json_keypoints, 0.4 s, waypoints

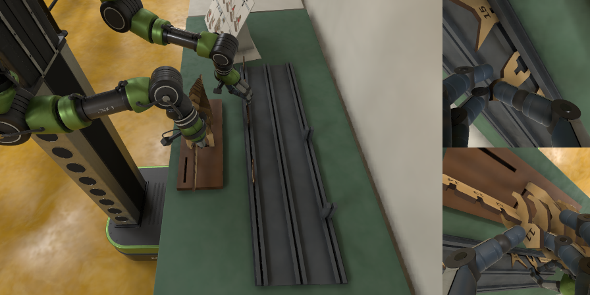R 329 -140 172, -7 41 -91, -60 71 36, 23, tips 0 1 141, 12 52 147, -12 29 147. L 480 125 66, 47 -8 -88, -69 59 -42, 0, tips 0 -13 131, 12 -32 147, -12 -21 150. Base. Camera 451 -653 810, -6 59 -80, 100 0 -7
{"right": {"points": [337.4, -189.7, 280.9, 342.3, -155.6, 164.0, 316.5, -125.2, 179.6], "thumb": [0.0, 0.9, 140.6], "index": [11.5, 52.5, 146.7], "middle": [-11.5, 29.2, 146.6]}, "left": {"points": [423.6, 135.2, 171.6, 472.8, 131.2, 61.8, 486.6, 119.4, 70.2], "thumb": [0.0, -12.9, 131.4], "index": [11.5, -32.1, 146.8], "middle": [-11.5, -21.2, 150.4]}, "base": [0.0, 0.0, 0.000]}

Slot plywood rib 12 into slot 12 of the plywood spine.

{"right": {"points": [337.2, -200.7, 327.1, 344.1, -164.9, 210.8, 320.4, -133.0, 227.2], "index": [11.5, 52.5, 146.6], "middle": [-11.5, 29.4, 146.5]}, "left": {"points": [413.9, 129.8, 220.5, 463.8, 127.2, 111.0, 478.0, 116.0, 119.6], "thumb": [0.0, -16.1, 128.4], "index": [11.5, -32.4, 146.9], "middle": [-11.5, -9.3, 147.0]}, "base": [0.1, -0.1, 0.000]}
